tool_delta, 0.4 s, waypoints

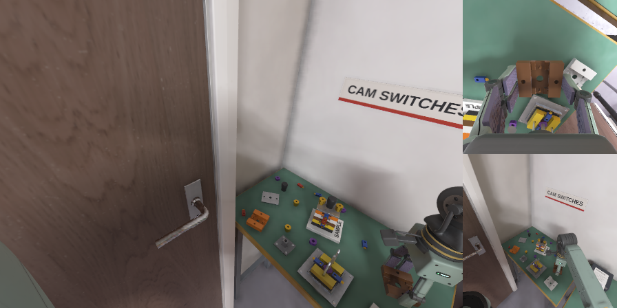R 382 471 196, 1 100 0, -40 1 -92, 63. Base. Camera 548, 0 55 84, 100 0 0

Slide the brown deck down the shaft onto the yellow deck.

R370507446500500552494 B500500500
